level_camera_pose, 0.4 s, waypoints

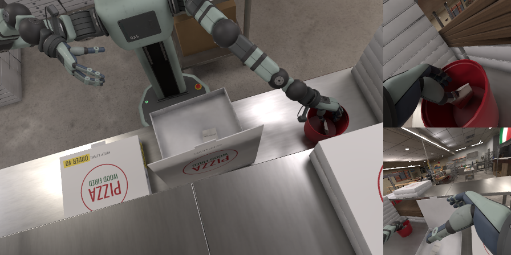R -330 646 466, 90 44 8, 14 -10 -99, 81, tips 13 -10 103, 18 89 104, 3 90 105, -11 90 102. L 365 1047 438, 24 94 -24, -97 23 -4, 26, tips 13 -20 105, 18 -59 105, 3 -59 105, -10 -59 102. Camera 2057, -12 92 38, 99 13 0
R418662366590544508514490401081t500500500i500500500m500500500r500500500 L591762359524594476403523496026t500500500i500500500m500500500r500500500

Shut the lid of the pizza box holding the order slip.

R425664361587548508514490401081 L590755360524594476403523496027i500499500m500499500r500498500
